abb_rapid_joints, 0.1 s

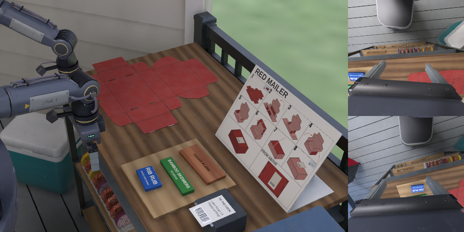R joints -9 13 9 100 -22 75 25, 409 -176 1110, 0 0 -100, 0 100 0, 110. L joints -14 17 -1 107 -22 62 24, 409 177 1041, 0 0 -100, 0 100 0, 110. Torso joints 549. Base. Camera 304 -1206 2043, 25 74 -62, 95 -32 1
T_ROB_R: MoveAbsJ [-9.2,12.8,8.7,99.7,-21.7,75.2,24.9], vmax, fine, tool0;
T_ROB_R: g_MoveTo 110.0;
T_ROB_L: MoveAbsJ [-13.8,17.1,-1.0,107.5,-21.9,61.9,24.3], vmax, fine, tool0;
T_ROB_L: g_MoveTo 110.0;
Set_torso [549.4];
Set_base [0.0,0.0,0.0];

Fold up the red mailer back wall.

T_ROB_R: MoveAbsJ [-9.3,12.9,8.8,99.6,-21.8,75.2,25.0], vmax, fine, tool0;
T_ROB_L: MoveAbsJ [-13.7,17.1,-1.1,107.4,-21.9,61.9,24.1], vmax, fine, tool0;
Set_base [1.0,2.0,0.1];
